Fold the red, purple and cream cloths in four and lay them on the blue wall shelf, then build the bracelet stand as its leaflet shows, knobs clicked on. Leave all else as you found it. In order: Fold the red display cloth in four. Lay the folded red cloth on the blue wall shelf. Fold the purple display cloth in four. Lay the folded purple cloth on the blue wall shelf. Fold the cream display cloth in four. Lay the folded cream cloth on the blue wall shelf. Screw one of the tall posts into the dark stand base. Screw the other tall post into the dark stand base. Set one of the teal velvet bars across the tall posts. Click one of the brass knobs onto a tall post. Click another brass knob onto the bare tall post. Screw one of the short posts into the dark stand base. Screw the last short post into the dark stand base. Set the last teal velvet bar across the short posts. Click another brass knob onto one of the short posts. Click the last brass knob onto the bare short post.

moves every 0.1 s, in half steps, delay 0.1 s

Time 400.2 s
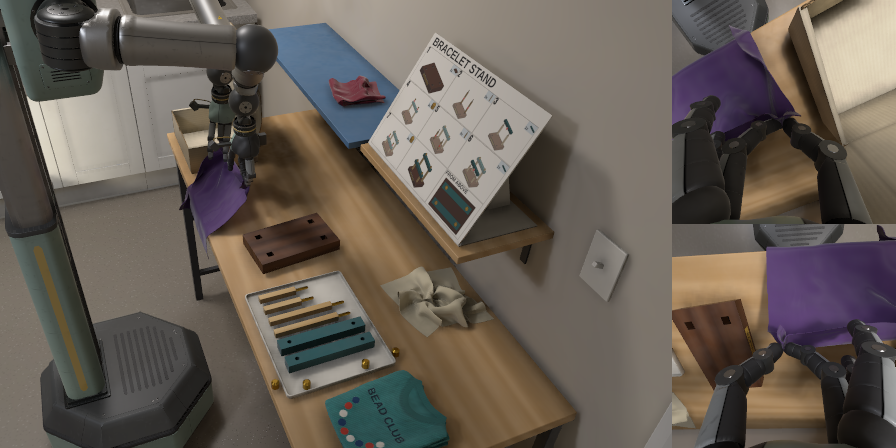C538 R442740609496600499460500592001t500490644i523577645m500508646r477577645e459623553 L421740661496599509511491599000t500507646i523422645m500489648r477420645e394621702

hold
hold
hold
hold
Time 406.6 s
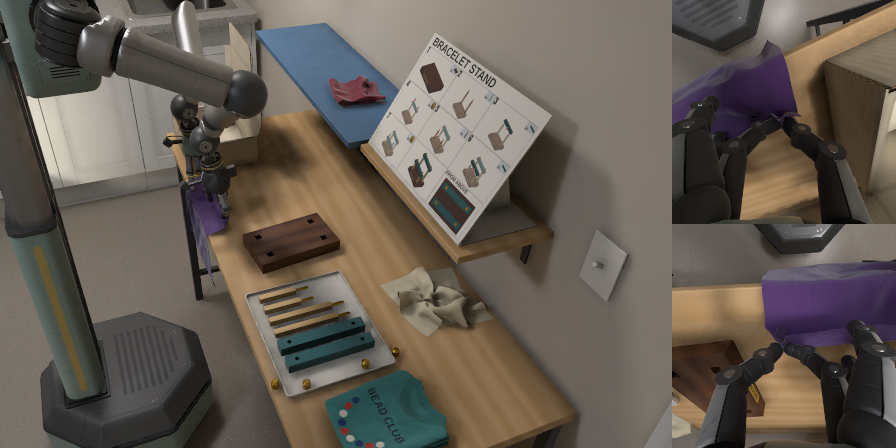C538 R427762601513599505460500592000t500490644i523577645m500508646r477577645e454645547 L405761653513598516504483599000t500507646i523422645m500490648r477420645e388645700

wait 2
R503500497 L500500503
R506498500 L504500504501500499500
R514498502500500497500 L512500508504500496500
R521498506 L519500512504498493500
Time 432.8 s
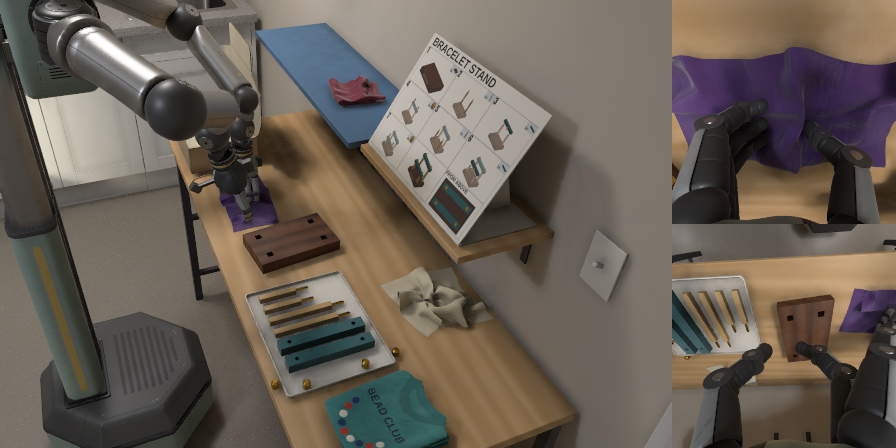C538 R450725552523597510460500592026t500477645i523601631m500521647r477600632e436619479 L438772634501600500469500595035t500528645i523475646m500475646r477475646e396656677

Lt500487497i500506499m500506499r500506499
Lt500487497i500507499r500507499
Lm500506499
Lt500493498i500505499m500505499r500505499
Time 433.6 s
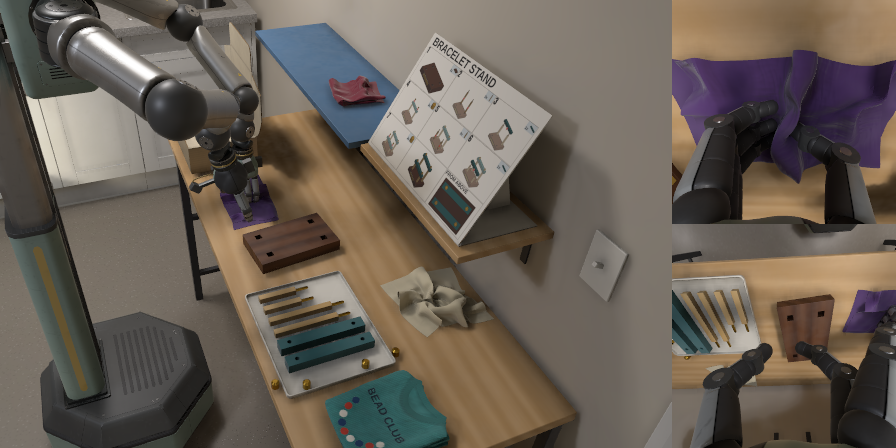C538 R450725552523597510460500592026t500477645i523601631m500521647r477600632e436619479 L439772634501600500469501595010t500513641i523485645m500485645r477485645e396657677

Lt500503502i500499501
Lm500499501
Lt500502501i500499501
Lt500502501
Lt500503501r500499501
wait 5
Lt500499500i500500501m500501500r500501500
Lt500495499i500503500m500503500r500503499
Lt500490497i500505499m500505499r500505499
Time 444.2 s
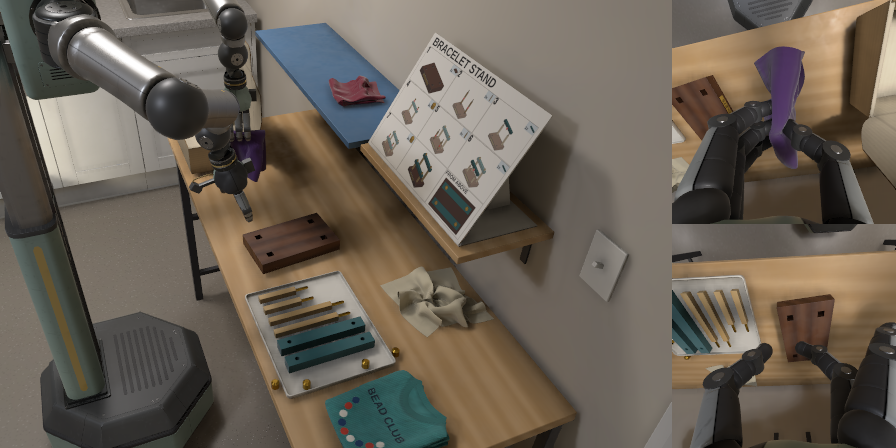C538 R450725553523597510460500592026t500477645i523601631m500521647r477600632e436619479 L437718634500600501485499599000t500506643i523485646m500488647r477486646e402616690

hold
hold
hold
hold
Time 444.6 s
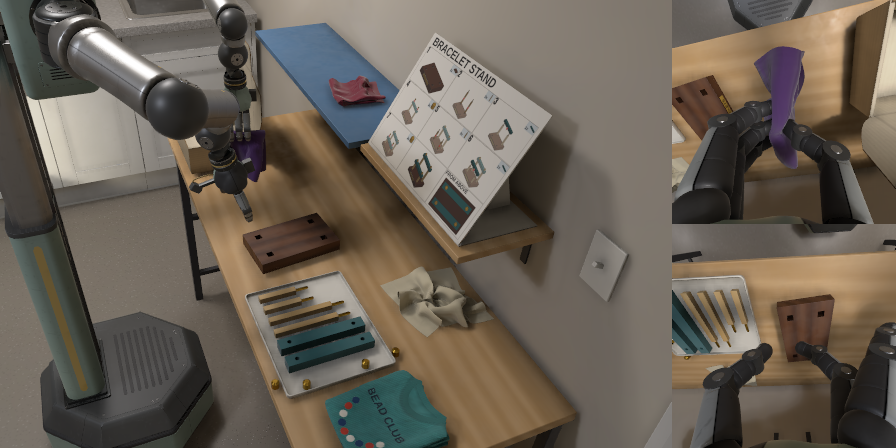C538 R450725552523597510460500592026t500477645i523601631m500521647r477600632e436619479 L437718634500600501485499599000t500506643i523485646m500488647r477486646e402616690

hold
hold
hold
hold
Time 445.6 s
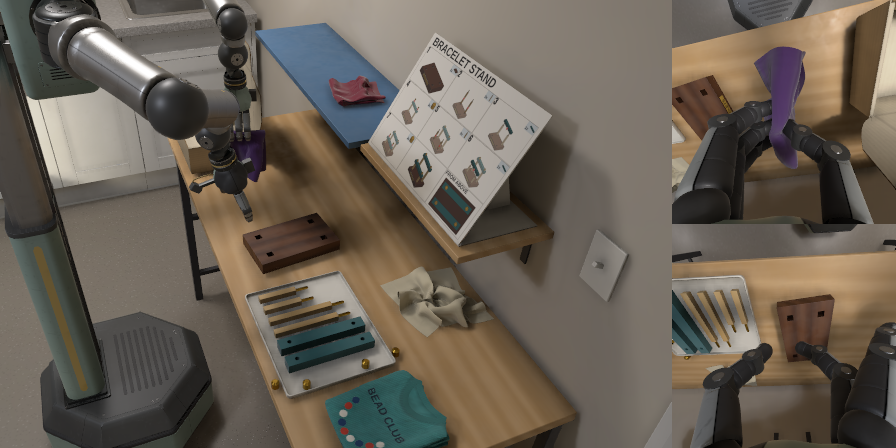C538 R450725552523597510460500592026t500477645i523601631m500521647r477600632e436619479 L437718634500600501485499599000t500506643i523485646m500488647r477486646e402616690

B509500500
R497498500 B521500501
B532500502
B538500503
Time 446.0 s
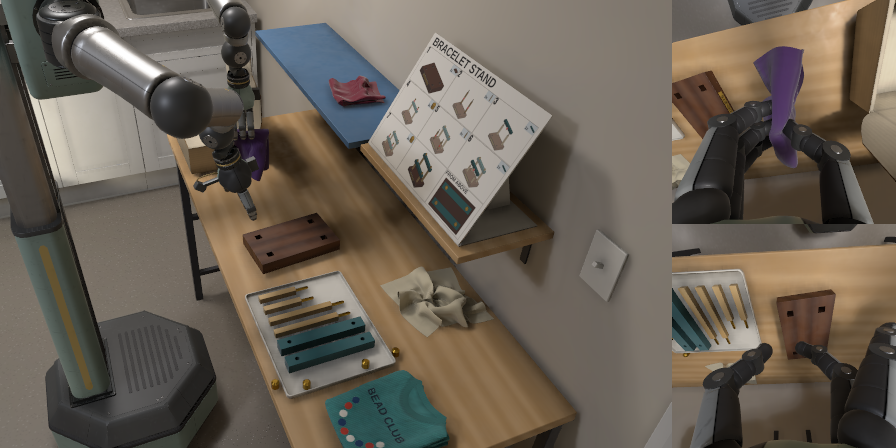C538 R454725554524597511460500592026t500477645i523601631m500521647r477600632e440619481 L441717635501600501485499599000t500506643i523485646m500488647r477486646e406616692

B539501503
B532501502
R490496499500500497500 B519500501
hold
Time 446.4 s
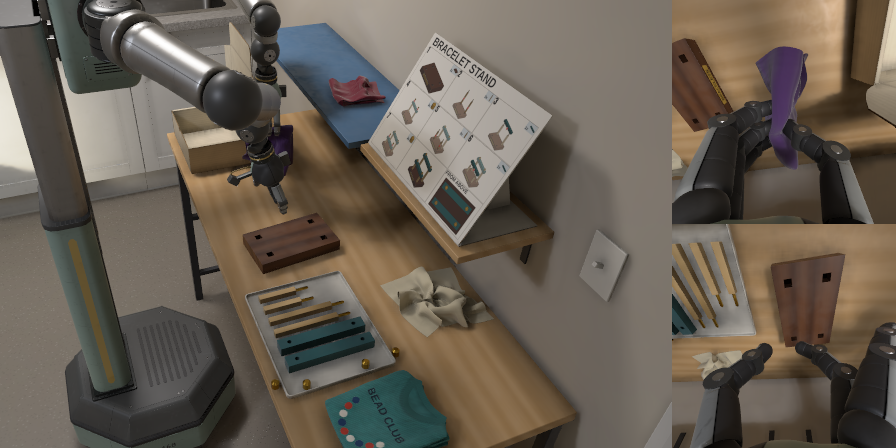C538 R471726563523597510459500591026t500477645i523601631m500521647r477600632e456619488 L457719644500600500484500599000t500506643i523485646m500488647r477486646e419616699

hold
hold
hold
hold
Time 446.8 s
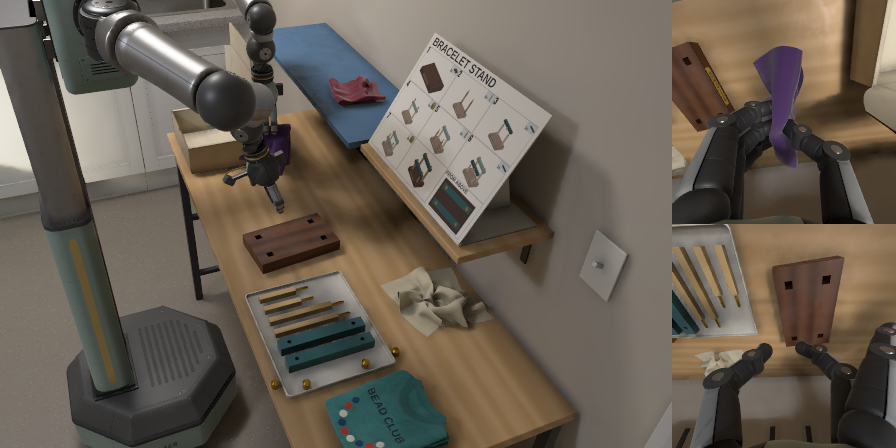C538 R468725561524596511459500591026t500477645i523601631m500521647r477600632e456619488 L454717642501600501485499599000t500506643i523485646m500488647r477486646e421616700

hold
hold
hold
hold
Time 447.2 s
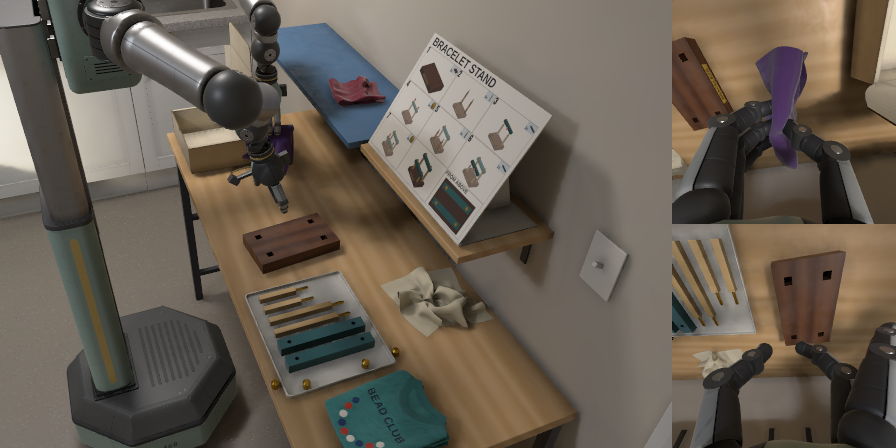C538 R470726562524597510459500591026t500477645i523601631m500521647r477600632e457619489 L456718644500600500484500599000t500506643i523485646m500488647r477486646e421616699

hold
hold
hold
hold
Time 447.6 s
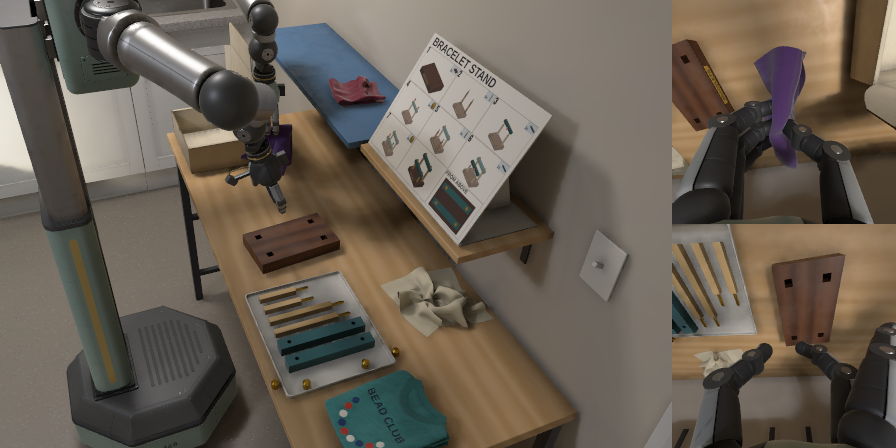C538 R469725562524597510459500591026t500477645i523601631m500521647r477600632e457619489 L455718643501600501485500599000t500506643i523485646m500488647r477486646e421616699

hold
hold
hold
hold
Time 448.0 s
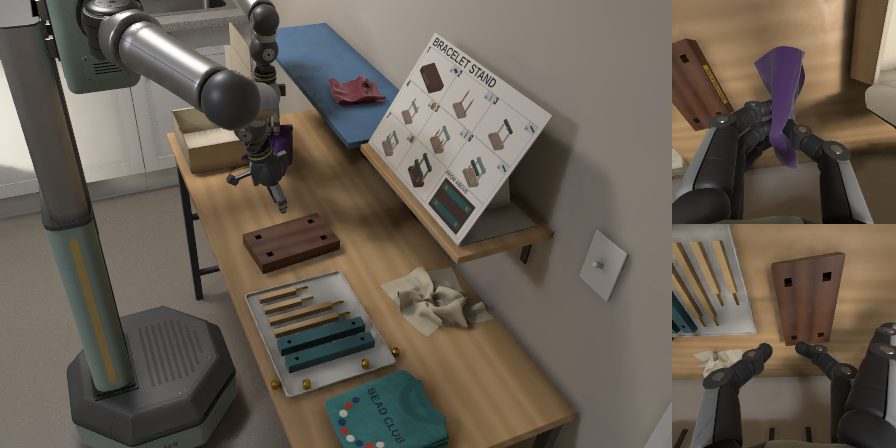C538 R470726562524597510459500591026t500477645i523601631m500521647r477600632e457619489 L456718643500600500485500599000t500506643i523485646m500488647r477486646e421616699

hold
hold
hold
hold
hold
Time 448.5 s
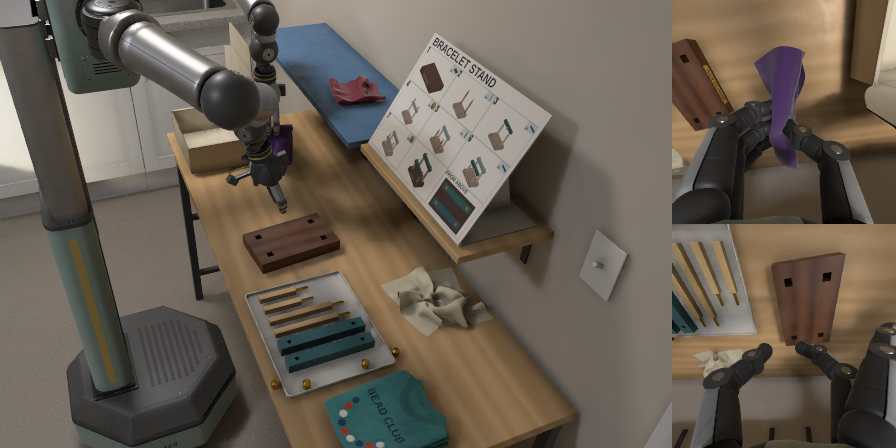C538 R470726562524597510459500591026t500477645i523601631m500521647r477600632e457619489 L456718643501600500485500599000t500506643i523485646m500488647r477486646e421616699

hold
hold
L497494500500502500500
L497488500500506500500
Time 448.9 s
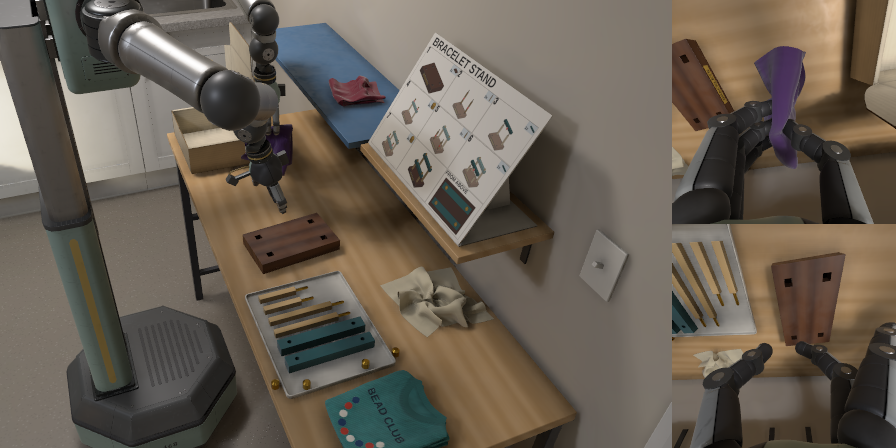C538 R470726562524597510459500591026t500477645i523601631m500521647r477600632e457619489 L455718643500600501485500599000t500506643i523485646m500488647r477486646e421616699

L496476502501512499500
L496466502501518499500
L496456502501526499500e500454497
L497448503501530499500e500436494
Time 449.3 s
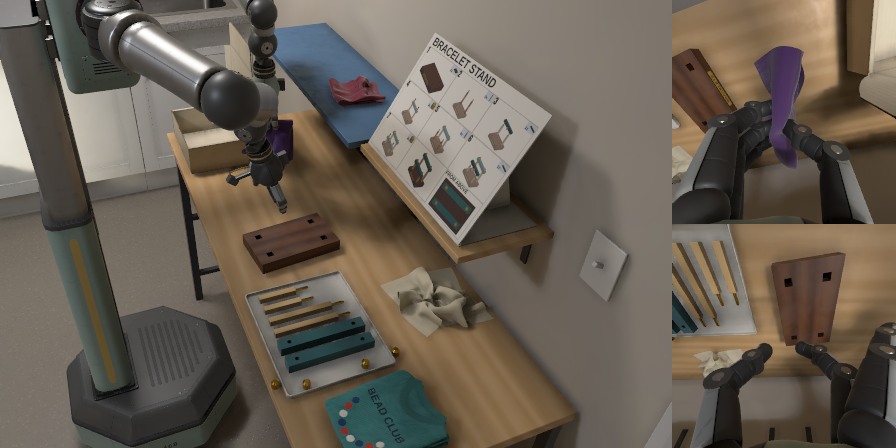C538 R470726562524597510459500591026t500477645i523601631m500521647r477600632e457619489 L455712643501600501495499600000t500506643i523485646m500488647r477486646e421613700

L497444503501532499500e497438494
L496446502501534499500
L494448503501534499500
L496448504501532499500
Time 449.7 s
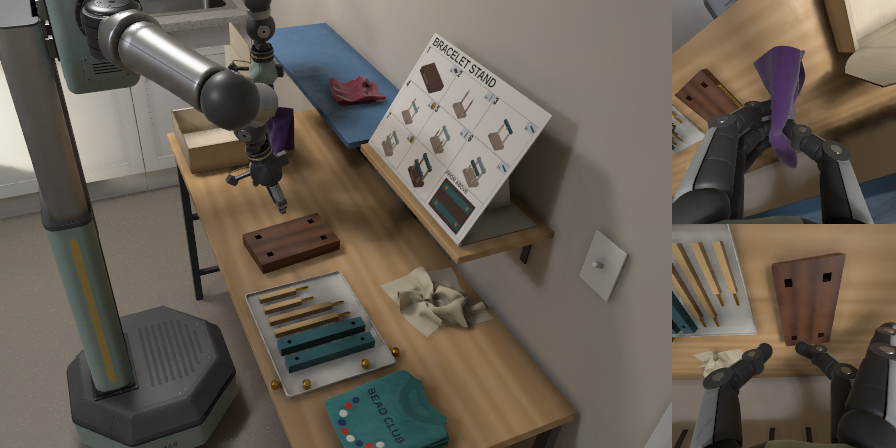C538 R469726562524597510459500591026t500477645i523601631m500521647r477600632e457619489 L455701643503600502520498598000t500506643i523485646m500488647r477486646e420600699

L496452504501532499500
L496454504503532497500
L499454504503532497500e489450495
L500452508503534500500e486438489
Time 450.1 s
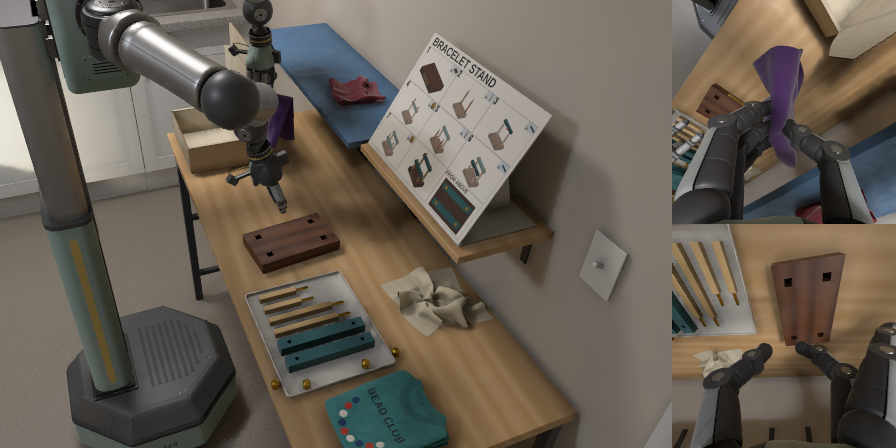C538 R470726562524597510459500591026t500477645i523601631m500521647r477600632e457619489 L455691644505600502543496590000t500506643i523485646m500488647r477485646e417593701

L503450511503534500500e483444492
L506452517503534500500
L511454521504534498500
L514458526504534498500
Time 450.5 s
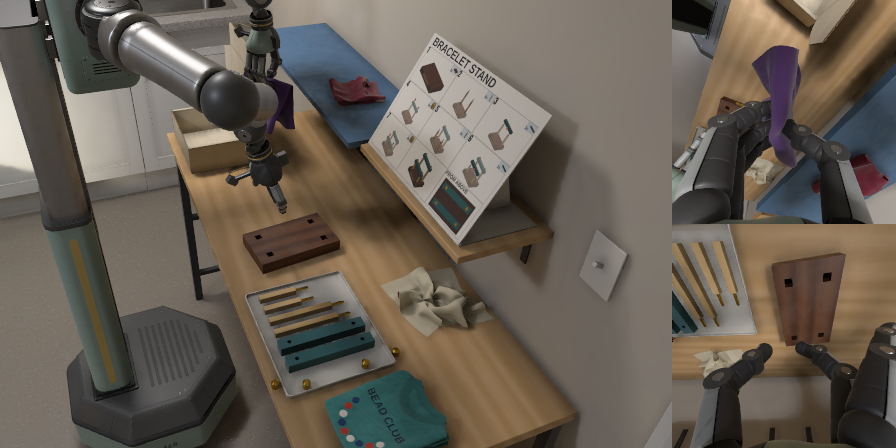C538 R469726562524597510459500591026t500477645i523601631m500521647r477600632e457619489 L457681647506600503565494576000t500506643i523485646m500488647r477485646e413581700

L512466528503534500500
L509476528503532500500
L507486531503526497500
L504494534501520499500
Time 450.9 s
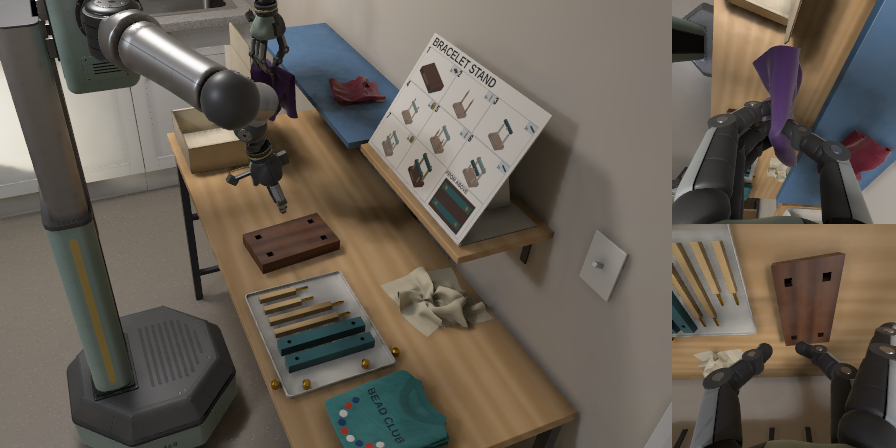C538 R470726562524597510459500591026t500477645i523601631m500521647r477600632e457619489 L460674652508600503581492558000t500506643i523485646m500488647r477485646e409576701

L498498540503516500500
L494500547503514500500
L492502553500514500500m500511496e475496526
L490502557500512500500
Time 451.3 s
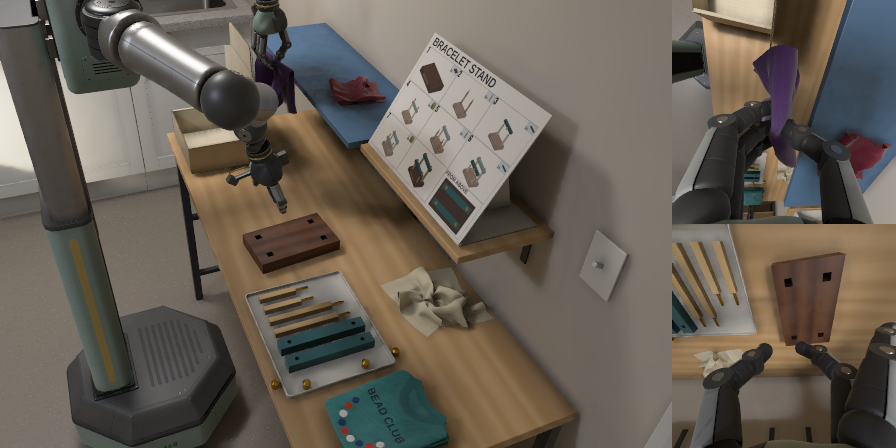C538 R470726562524597510459500591026t500477645i523601631m500521647r477600632e457619489 L460674661508600504588491547000t500506643i523485646m500488647r477485646e406575706

L490502551501510501500
L491502541503508500500e485514525
L492502529501506499500
L493502516500504500500
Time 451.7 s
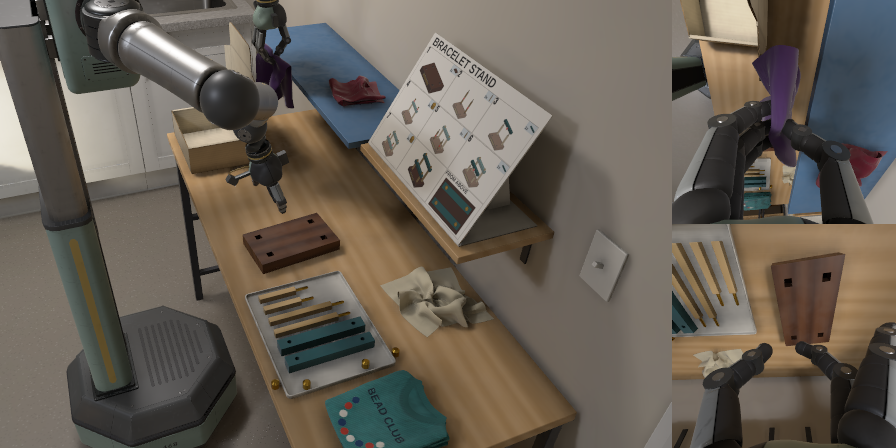C538 R469726562524597510459500591026t500477645i523601631m500521647r477600632e457619489 L459675671508600504591491541000t500506643i523485646m500488647r477485646e400576712

L495500509
hold
hold
L497498500
hold
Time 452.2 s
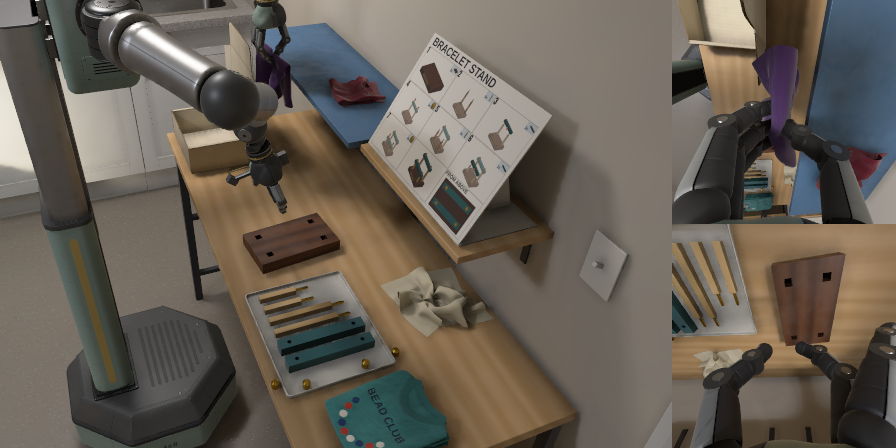C538 R470726562524597510459500591026t500477645i523601631m500521647r477600632e457619489 L458675673508600503591491539000t500506643i523485646m500488647r477485646e399577714

hold
hold
hold
hold
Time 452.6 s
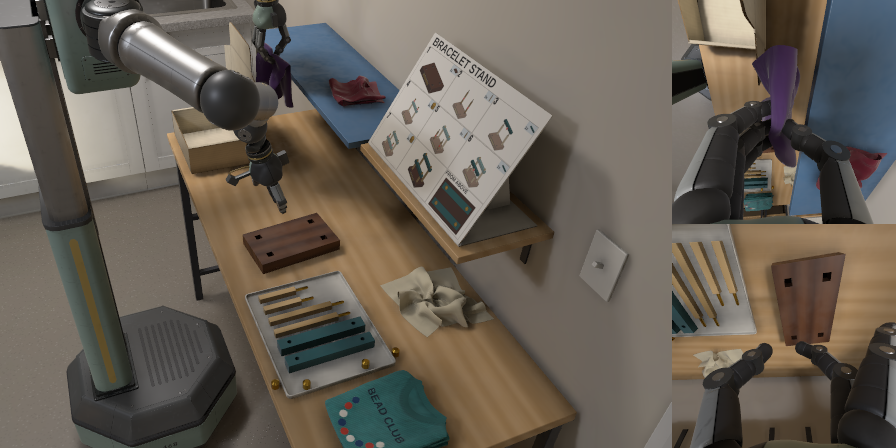C538 R470726562524597510459500591026t500477645i523601631m500521647r477600632e457619489 L459675673508600503591491540000t500506643i523485646m500488647r477485646e399576714

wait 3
L497502503
L499504504
L500510506
L503514508499500501500
L507520513
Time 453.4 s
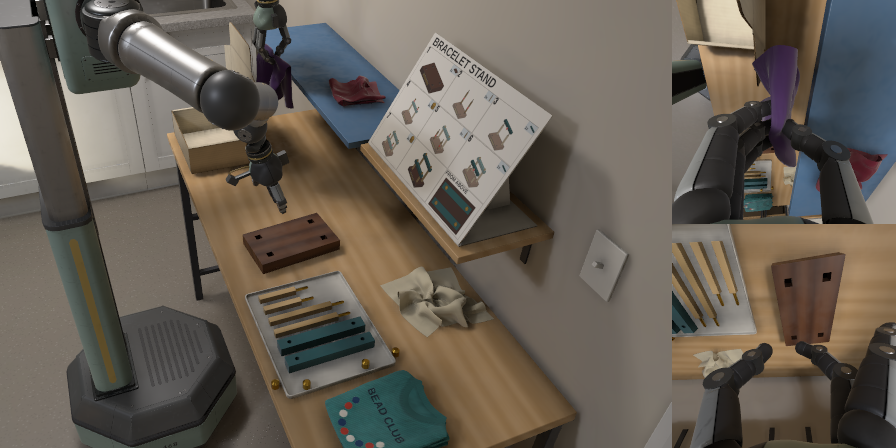C538 R470726562524597510459500591026t500477645i523601631m500521647r477600632e457619489 L459677673508600504591491540000t500506643i523485646m500488647r477485646e399577714

L512522517499500501500
L513522515499500501500
L515518514500500503500
L516514515500500503500
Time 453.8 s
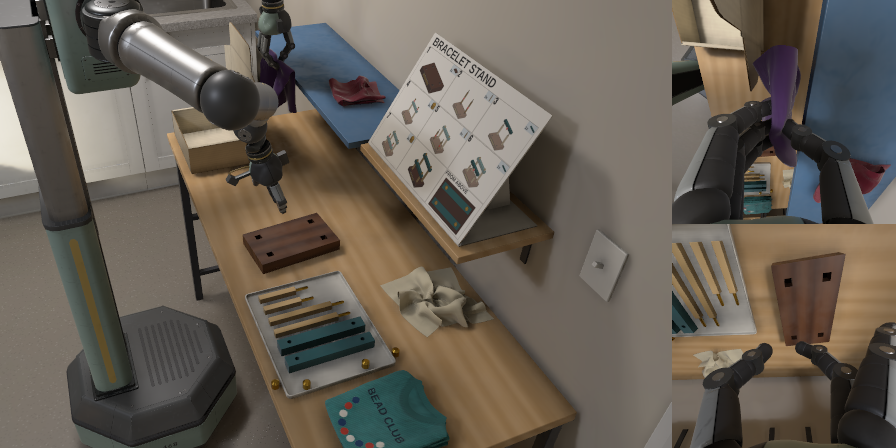C538 R470726562524597510459500591026t500477645i523601631m500521647r477600632e457619489 L462681676506600502592493540000t500506643i523485646m500488647r477485646e401581714

L519510515499500501500
L520508514
L522508515500500500500
L526506516
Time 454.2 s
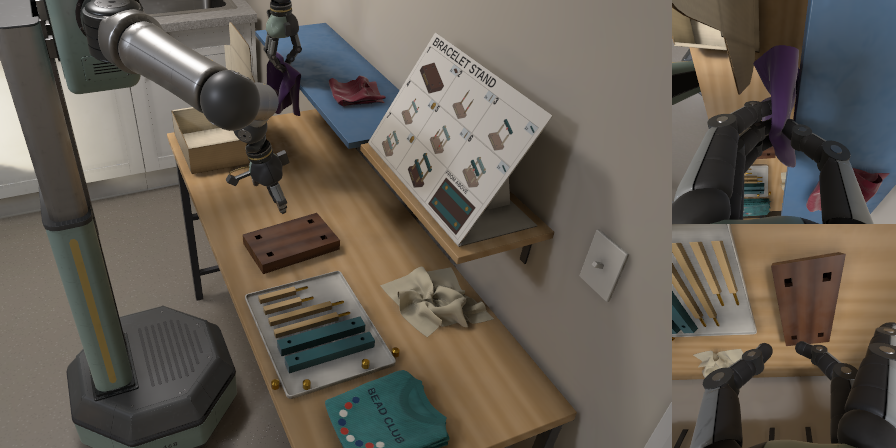C538 R470726562524597510459500591026t500477645i523601631m500521647r477600632e457619489 L466684679505600502592495540000t500506643i523485646m500488647r477485646e404583712

L526504516499500501500
L525502515
L526502513
L526500513
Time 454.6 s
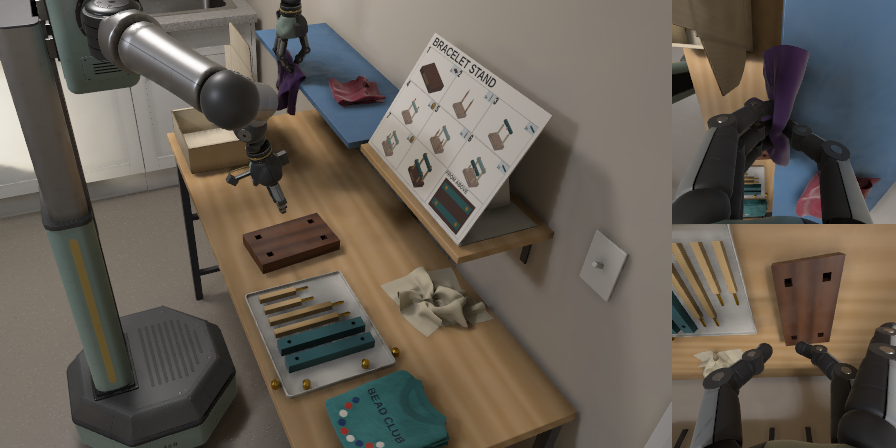C538 R470726562524597510459500591026t500477645i523601631m500521647r477600632e457619489 L473686682503600501592496540000t500506643i523485646m500488647r477485646e407585710

L526500513
L526500513
L525500515
L525498515
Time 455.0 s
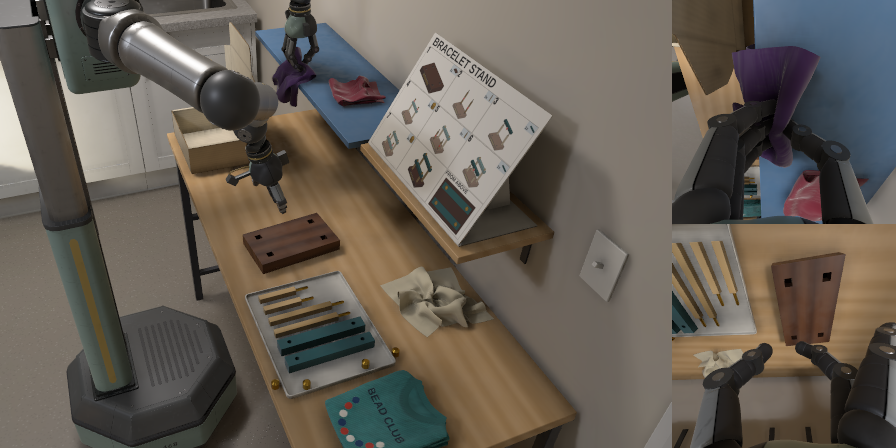C538 R470726562524597510459500591026t500477645i523601631m500521647r477600632e457619489 L479686685504600501592496540000t500506643i523485646m500488647r477485646e410586707

L526498513
L526498513
L526500513m500511496
L523500513
